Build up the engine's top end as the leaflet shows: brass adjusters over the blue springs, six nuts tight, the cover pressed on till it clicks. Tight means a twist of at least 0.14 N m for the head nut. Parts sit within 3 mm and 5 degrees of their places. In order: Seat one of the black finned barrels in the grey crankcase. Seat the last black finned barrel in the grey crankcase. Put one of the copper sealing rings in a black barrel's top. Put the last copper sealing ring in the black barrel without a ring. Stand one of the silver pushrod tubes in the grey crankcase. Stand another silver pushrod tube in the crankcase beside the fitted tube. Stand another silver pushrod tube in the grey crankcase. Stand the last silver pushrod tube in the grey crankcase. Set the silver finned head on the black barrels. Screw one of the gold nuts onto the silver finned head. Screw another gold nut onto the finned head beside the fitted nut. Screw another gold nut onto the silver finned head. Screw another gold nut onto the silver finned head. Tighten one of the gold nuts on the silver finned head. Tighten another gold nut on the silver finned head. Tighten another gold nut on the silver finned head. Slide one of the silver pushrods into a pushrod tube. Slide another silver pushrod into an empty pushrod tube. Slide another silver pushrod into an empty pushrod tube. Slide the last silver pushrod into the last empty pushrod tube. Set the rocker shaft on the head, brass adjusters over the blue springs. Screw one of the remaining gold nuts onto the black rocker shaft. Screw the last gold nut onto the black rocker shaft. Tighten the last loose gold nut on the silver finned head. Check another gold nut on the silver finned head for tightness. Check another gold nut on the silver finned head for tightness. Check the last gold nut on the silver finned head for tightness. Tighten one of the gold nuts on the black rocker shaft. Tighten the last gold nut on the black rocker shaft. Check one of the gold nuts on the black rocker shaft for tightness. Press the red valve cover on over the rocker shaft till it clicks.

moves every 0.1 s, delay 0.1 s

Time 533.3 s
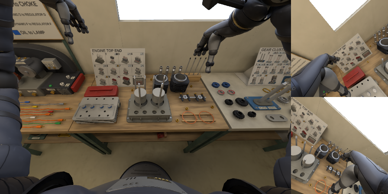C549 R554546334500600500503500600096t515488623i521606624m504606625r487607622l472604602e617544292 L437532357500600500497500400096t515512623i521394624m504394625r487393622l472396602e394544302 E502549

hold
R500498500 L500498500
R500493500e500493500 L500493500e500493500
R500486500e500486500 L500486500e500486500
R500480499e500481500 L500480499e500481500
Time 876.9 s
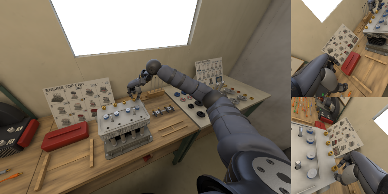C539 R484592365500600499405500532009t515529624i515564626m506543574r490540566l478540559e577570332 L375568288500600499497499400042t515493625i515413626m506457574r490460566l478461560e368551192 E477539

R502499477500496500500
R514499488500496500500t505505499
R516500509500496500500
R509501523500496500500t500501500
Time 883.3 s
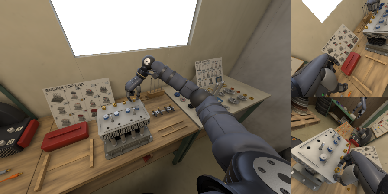C539 R484593361500600500411500454013t515526625i515567625m506543574r490540566l478540559e565571335 L375568289500600499497499400042t515493625i515413626m506457574r490460566l478461560e367551192 E477539

hold
hold
hold
hold
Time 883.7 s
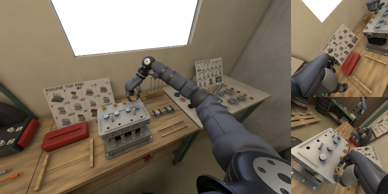C539 R484593361500600500411500454014t515526624i516567625m506543574r490540566l478540559e566571335 L375568288500600499497499400042t515493625i515413626m506457574r490460566l478461560e368551192 E477539

hold
hold
R500500500500514500500e513498498
R501500500500528500500
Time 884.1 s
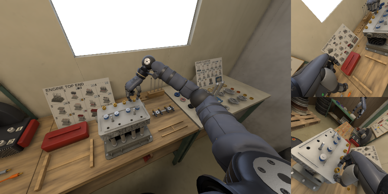C539 R484593361500600500411500454014t515526624i516567625m506543574r490540566l478540559e566571335 L375568288500600499497499400042t515493625i515413626m506457574r490460566l478461560e368551192 E477539

R502499499500533500500
R501500499500531500500
R499500500500519500500
R499500500500507501500
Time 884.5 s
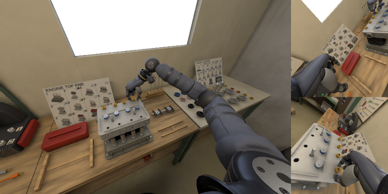C539 R484593361501600500400501496014t515526624i516567625m506543574r490540566l478540559e575571333 L375568289500600499497499400042t515493625i515413626m506457574r490460566l478461560e367551192 E477539

hold
R501500500500500500500
hold
R500499500
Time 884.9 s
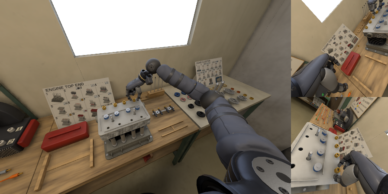C539 R484593361500600500400500503014t515526624i516567625m506543574r490540566l478540559e576571333 L375568288500600499497499400042t515493625i515413626m506457574r490460566l478461560e368551192 E477539

R500499500t500504500i500496500
Ri500495500
Rt500504500i500495500
Rt500504500i500495500
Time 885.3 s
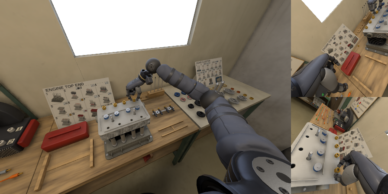C539 R484592361500600500400500502009t515530624i516564626m506543574r490540566l478540559e576571333 L375568289500600499497499400042t515493625i515413626m506457574r490460566l478461560e368551192 E477539

Ri500495500
Rt500503500i500499499
Rt499500500i500497499
Rt501516494i503481493m500500498r500500499l501500499
Rt504532486i507466484m500500497r500500497l501500497
Rt506541477i509458474m500500497
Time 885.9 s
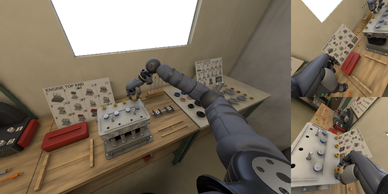C539 R484592361500600500400500502004t515533624i515560625m506543574r490540566l478540559e576571333 L375568289500600499497499400042t515493625i515413626m506457574r490460566l478461560e368551192 E477539

Rm500500497r500500497l501500497
Rt506541477m500500497r500500497
Ri509459474m500500497l500500498
Rm500500497r500500497l500500498
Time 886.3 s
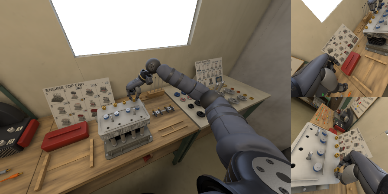C539 R484592361500600500400500502002t515535623i516560625m506544570r490540562l479540555e576571333 L375568288500600499497499400042t515493625i515413626m506457574r490460566l478461560e368551192 E477539

hold
Rm500500497r500501497l500501498
hold
R500499500500501499500m500500497l500501498
R500499500500506499500m500501498r500501499
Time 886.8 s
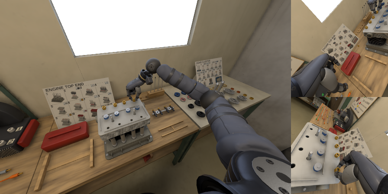C539 R484592361500600500400500502002t515535624i516560625m506544565r490541558l478541552e576571333 L375568288500600499497499400042t515493625i515413626m506457574r490460566l478461560e368551192 E477539

R501499500500512500500
R501500500500515500500
R501500500500515500500m500501499r499501499l500501500
R501499500500515500500
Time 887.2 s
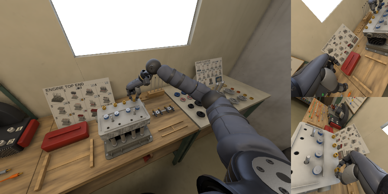C539 R484592361500600500401500517002t513535623i516559625m506545564r490542557l478541551e578571332 L375568289500600499497499400042t515493625i515413626m506457574r490460566l478461560e368551192 E477539

R500499501500515500500
R501499501501515500500
R501499501501515500500t512540477r500501500
hold
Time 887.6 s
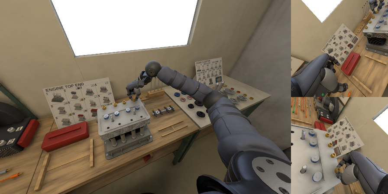C539 R484592361500600500407500538002t510535623i517559625m506546563r489542556l478542551e579571332 L375568289500600499497499400042t515493625i515413626m506457574r490460566l478461560e368551192 E477539

R501499502500503499500
Rt515540477
hold
R500500500500500500500
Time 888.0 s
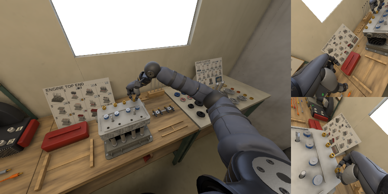C539 R484592361500600500411500545002t510535623i517559625m506546563r490543556l478542551e579570332 L375568289500600499497499400042t515493625i515413626m506457574r490460566l478461560e368551192 E477539

hold
hold
Rt515540476i508460475
Rt513536481i506465480
Rt506516495i502484494
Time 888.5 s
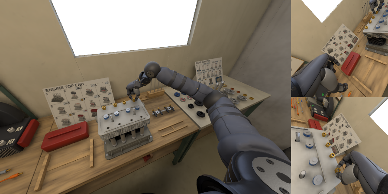C539 R484592361500600500411500545003t511535623i517559625m506546563r490543556l478542551e579570332 L375568289500600499497499400042t515493625i515413626m506457574r490460566l478461560e368551192 E477539

Rt500499500i500501500
Rt500498500i500502500
R501500500t500498500i499503500
Rt501497500i500503500
Rt502492500i499508500m500498503r500498503l501498502
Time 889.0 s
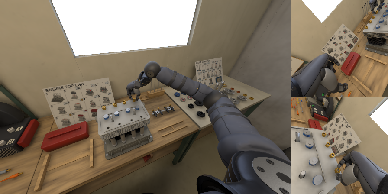C539 R484592361500600500411500545007t510532623i516563625m506546563r490543556l478542551e579570332 L375568289500600499497499400042t515493625i515413626m506457574r490460566l478461560e368551192 E477539

Rt503494501m500499503r500499503l500499503
Rt504496501i499503500m500498507r500498507l501498505
Rm500499507l500499504
Rt502500500m500500506r500500503l500500503
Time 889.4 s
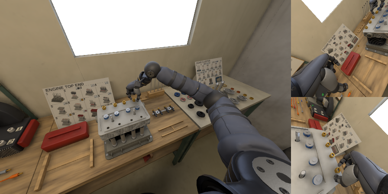C539 R484592361500600500411500545016t514525624i516569625m506543569r490541562l478540556e579570332 L375568288500600499497499400042t515493625i515413626m506457574r490460566l478461560e368551192 E477539

Rm500500502r500500502l500500502
Rm500500502r500500502
Rm500500502l501500501
Rl501500501
hold
Rl500499501
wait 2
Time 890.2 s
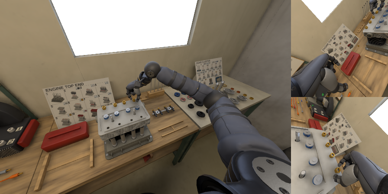C539 R484592361500600500411500545016t515525624i516569625m507543574r490541566l478539560e579570332 L375568289500600499497499400042t515493625i515413626m506457574r490460566l478461560e368551192 E477539

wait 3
R500491500500499500500
R499482500500496500500
R495484499500489500500
R491492496500483500500
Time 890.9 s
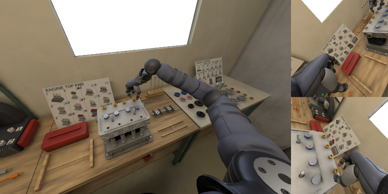C539 R484588361500600500409500541016t515525624i516569625m507543574r490541566l478539560e578569332 L375568289500600499497499400042t515493625i515413626m506457574r490460566l478461560e368551192 E477539

R491498496500481500500
R491500496500481500500
R491500496500481500500
R490499496500481500500
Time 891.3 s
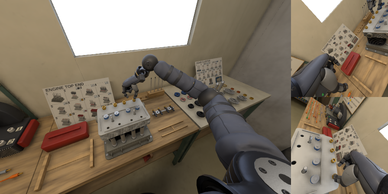C539 R480587359501600500401501514016t515525624i516569625m507543574r490541566l478539560e573569334 L375568288500600499497499400042t515493625i515413626m506457574r490460566l478461560e368551192 E477539

R490499496500481500500
R490500496500480501500
R490500496500480501500
R491500496500481500500
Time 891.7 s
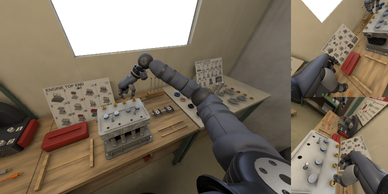C539 R476587358500600500401500484016t515525624i516569625m507543574r490541566l478539560e566569335 L375568289500600499497499400042t515493625i515413626m506457574r490460566l478461560e368551192 E477539

R491502496500481500500
R491505496500482500500
R493512497500487500500
R496517499500493500500
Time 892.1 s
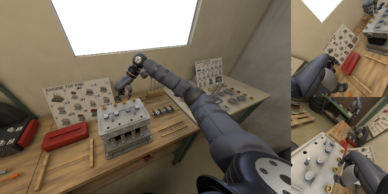C539 R471588356500600500409500458016t515525624i516569625m507543574r490541566l478539560e558570336 L375568288500600499497499400042t515493625i515413626m506457574r490460566l478461560e368551192 E477539

R499513500500497500500
hold
hold
hold
hold
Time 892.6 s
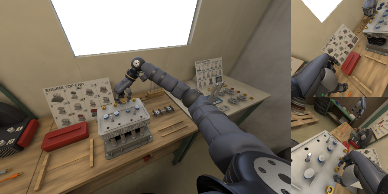C539 R471592356500600500411500454016t515525624i516569625m507543574r490541566l478539560e556572336 L375568289500600499497499400042t515493625i515413626m506457574r490460566l478461560e368551192 E477539

hold
R501500500500513500500t500501500i499499500e513499499
R501500500500527500500
R501499499500532500500
R501499499500530500500
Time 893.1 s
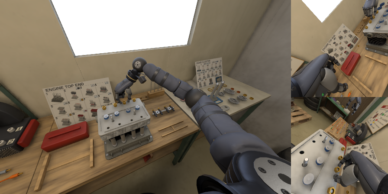C539 R471593356500600500404500473015t515526624i515568626m507543574r490541566l478539560e561572336 L375568288500600499497499400042t515493625i515413626m506457574r490460566l478461560e368551192 E477539

R500500500500519500500
hold
hold
hold
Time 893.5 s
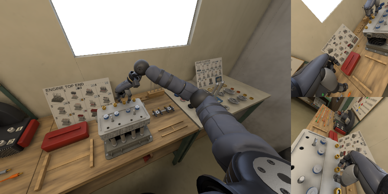C539 R471592356500600500400500501014t515526624i515568626m507543574r490541566l478539560e565572335 L375568289500600499497499400042t515493625i515413626m506457574r490460566l478461560e368551192 E477539

R500499499
R499499499500501501500t500504500i500495500
Ri501494500
Rt500504500i501494500
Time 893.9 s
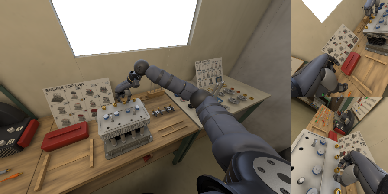C539 R471592355499600500400499502011t515528624i515565626m507543574r490541566l478539560e565572335 L375568289500600499497499400042t515493625i515413626m506457574r490460566l478461560e368551192 E477539

Rt500504500i501494500
Rt500504500i500494500
Rt500504500i500499499
Rt500507498i501490497
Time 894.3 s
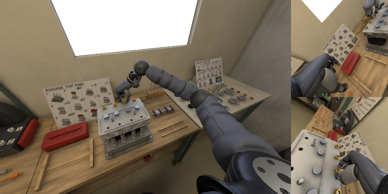C539 R471592356499600500400499502005t515532625i515561626m507543574r490541566l478539560e566572335 L375568289500600499497499400042t515493625i515413626m506457574r490460566l478461560e368551192 E477539

Rt503524490i505474488m500500497r500500498l501501498
Rt505538480i508461477r500500497
Rt506541477i510458473m500500497r500500497l501500497
Rm500500497r500500497l501500498
Rm500500497r500500497l501500498
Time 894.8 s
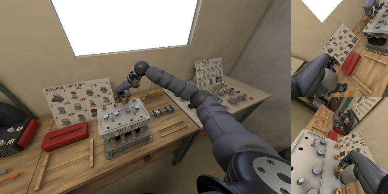C539 R471592355499600500400499502002t515534624i516559625m507543571r490540563l479539557e566572335 L375568288500600499497499400042t515493625i515413626m506457574r490460566l478461560e368551192 E477539

Rm500500497r500500497l500500498
Rm500500497l500500498
Rm500500497r500501497l500500498
hold
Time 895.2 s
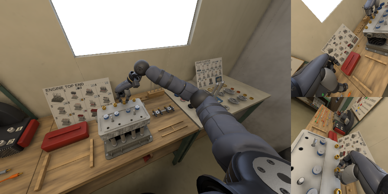C539 R471592355499600500400499502002t515535624i516559625m507544567r490540560l479540554e566572335 L375568288500600499497499400042t515493625i515413626m506457574r490460566l478461560e368551192 E477539

Rm500500497r500501498l500501498
R500500500500501499500
R500500500500506499500
R500500500500512500500m500501499r500501499l500501499
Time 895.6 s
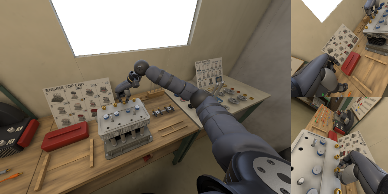C539 R471592355500600500400500503002t515535624i516559625m507544564r490541557l478540552e565572335 L375568289500600499497499400042t515493625i515413626m506457574r490460566l478461560e368551192 E477539

R500500500500515500500
R500500500499515500500
R500500500499515500500
R500500500500515500500
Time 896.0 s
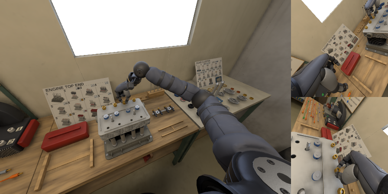C539 R471592355499600499403500524002t513535624i516559625m507545563r490542556l478541551e567572335 L375568289500600499497499400042t515493625i515413626m506457574r490460566l478461560e368551192 E477539

R500500501500515500500
R500500501500514500500e501494501
R501499501500509499500
Rt512540478r499501499
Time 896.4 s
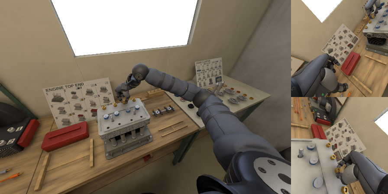C539 R470592355499600499410499544002t510535623i516559625m507545563r490542556l478541551e568571335 L375568289500600499497499400042t515493625i515413626m506457574r490460566l478461560e368551192 E477539

R501500502500501500500
Rt513540477i509459474
R501499501
R501500501500501499500
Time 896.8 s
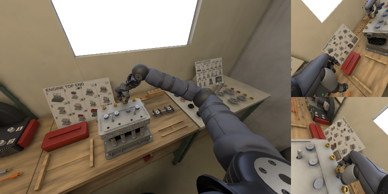C539 R470592355499600499411499545002t510535623i516559625m507545563r489543556l478541551e568570335 L375568289500600499497499400042t515493625i515413626m506457574r490460566l478461560e368551192 E477539

R501500501500506499500
R501499501500513500500t514540477
R501499501500516500500
R501500501500515499500
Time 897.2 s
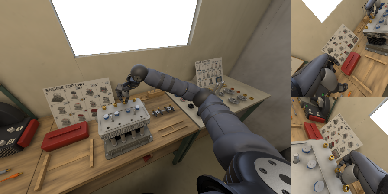C539 R471592355499600499417500556002t511535623i516559625m507545563r489543556l478541551e568570335 L375568289500600499497499400042t515493625i515413626m506457574r490460566l478461560e368551192 E477539

R501500501500509499500
hold
R501499501500501500500
Rt516540476i509459475
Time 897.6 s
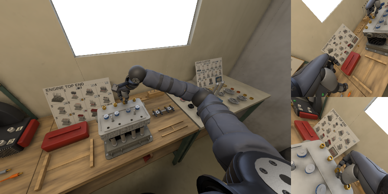C539 R471592355499600499424500565002t511535623i517559625m507545563r489543556l478541551e566570336 L375568289500600499497499400042t515493625i515413626m506457574r490460566l478461560e368551192 E477539

hold
R501500501500501499500
R501500501500505499500
R501500501500509500500
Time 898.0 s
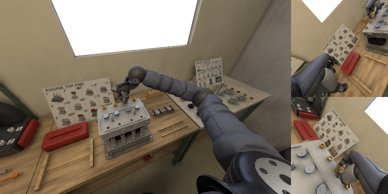C539 R471592355499600499425500566002t512535623i516559625m507545563r489543556l478541551e566570336 L375568289500600499497499400042t515493625i515413626m506457574r490460566l478461560e368551192 E477539

R501500501500511500500
R501500500500511499500
R501499501500508499500
Rt517541476i509460475
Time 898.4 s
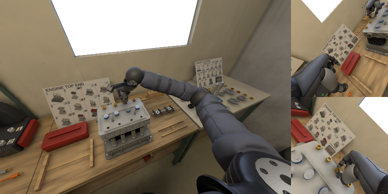C539 R471592355499600499435500576002t511535623i517559625m507545563r489543556l478541551e564569336 L375568289500600499497499400042t515493625i515413626m506457574r490460566l478461560e368551192 E477539

hold
hold
R501500500500506500500
R501500500500512500500
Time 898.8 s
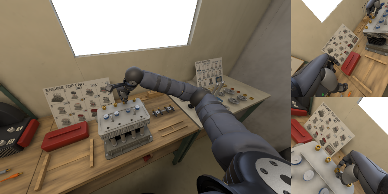C539 R471592355499600499437500578002t511534623i517559625m507545563r489543556l478541551e564569336 L375568289500600499497499400042t515493625i515413626m506457574r490460566l478461560e368551192 E477539

R501499501500515499500
R501499501500514499500t519541475i509460476
R502499501500509500500
hold
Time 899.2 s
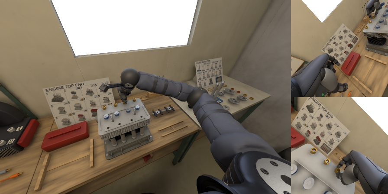C539 R471592355499600500452500588002t509535623i517559625m507545563r489543556l478541551e561569336 L375568289500600499497499400042t515493625i515413626m506457574r490460566l478461560e368551192 E477539

R502499501
hold
R502499501500502499500
R502499501499507499500
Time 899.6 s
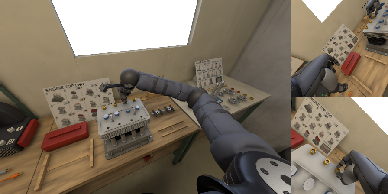C539 R470592355499600500453500588002t509535623i517559625m507545563r489543556l478541551e560569336 L375568289500600499497499400042t515493625i515413626m506457574r490460566l478461560e368551192 E477539

R502499501499513499500
R502499500500515500500
R502499500500514500500
R502499500500510499500
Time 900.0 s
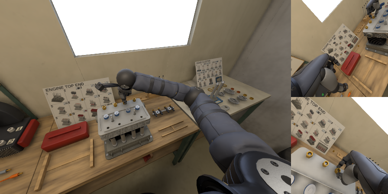C539 R470592355499600499468500595002t508535623i517559625m507545563r489543556l478541551e557569337 L375568288500600499497499400042t515493625i515413626m506457574r490460566l478461560e368551192 E477539

hold
hold
hold
R501500500500500500500
